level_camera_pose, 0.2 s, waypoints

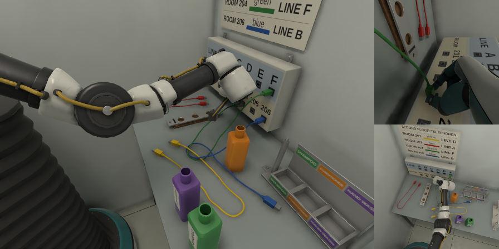R 180 347 596, 59 71 39, -49 -6 87, 3, tips 17 34 124, 17 58 125, 7 45 63, -10 43 56, -22 42 51. Base. Camera 442, -1 60 80, 100 2 0
R545587399559571539451494587003t500500500i500500500m500500500r500500500l500500500 B500500500

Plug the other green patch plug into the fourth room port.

R546586400560570539451494587000t502530487i505472485
